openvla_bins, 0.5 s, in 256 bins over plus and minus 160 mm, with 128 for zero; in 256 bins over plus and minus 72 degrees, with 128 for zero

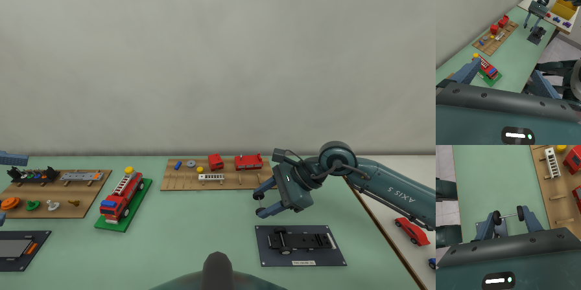R 115 152 471, -61 60 51, -1 -65 76, 57. L -335 65 283, 73 19 66, 43 63 -65, 110. Base. Head 0 40. Camera 510, 0 -77 -64

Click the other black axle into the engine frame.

210 161 102 128 129 128 106 128 128 128 128 128 128 255 128 128 128 128 128
